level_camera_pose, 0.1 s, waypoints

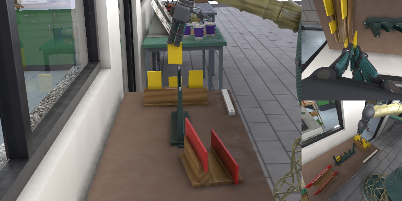R 83 322 1730, -30 95 10, -30 0 -95, 5. Camera 611, -1 31 95, 100 4 0
R521580682470595510470500405005

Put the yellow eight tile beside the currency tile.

R521575672473595516449500414000
